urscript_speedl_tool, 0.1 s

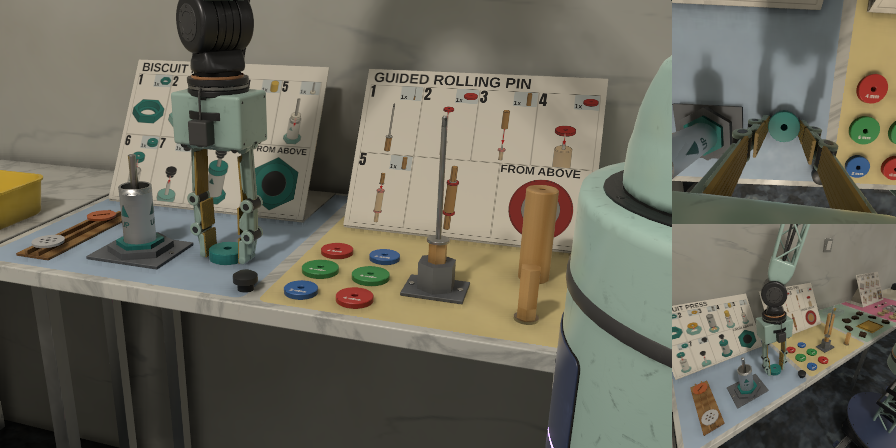R -173 392 1025, 0 100 0, 91 0 -41, 58. Base. Camera 419, 0 33 94, 100 0 0

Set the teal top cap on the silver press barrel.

speedl(in_tool([-0.008, -0.042, -0.164, 0.01, 0.00, -0.47]), a=5)
rq_move(182)
set_base([0.000, 0.000, 0.00])
